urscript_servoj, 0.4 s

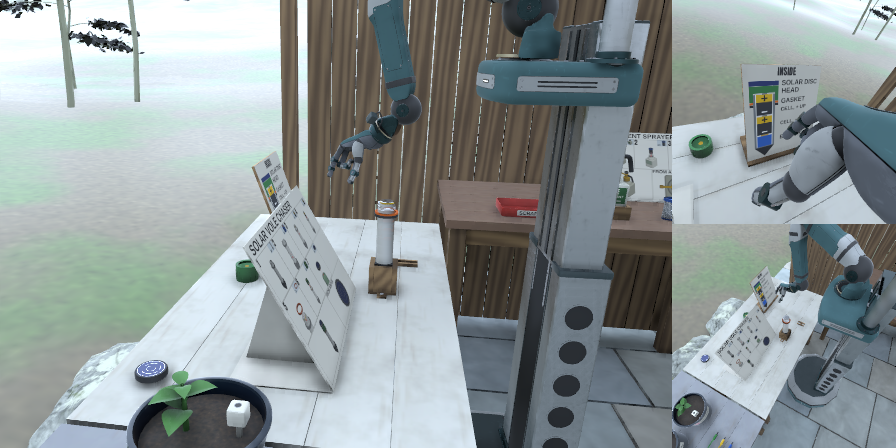R joints 15 61 134 -61 41, 471 -77 263, 35 32 -88, 68 -73 1, 49, tips 15 3 125, 15 91 126, 6 43 74. Torso joints 979. Base. Camera 352 1228 561, 9 -95 -31, -99 -10 1
servoj([0.2668, 1.0728, 2.3321, -1.0599, 0.7189])
rq_move(125)
set_thumb([0.015, 0.003, 0.125])
set_index([0.015, 0.091, 0.126])
set_middle([0.006, 0.043, 0.074])
set_torso([0.979])
set_base([0.000, 0.000, 0.0000])

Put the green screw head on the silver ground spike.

servoj([0.2650, 1.0706, 2.3363, -1.0635, 0.7201])
set_thumb([0.015, 0.002, 0.125])
set_base([0.012, 0.000, -0.0745])
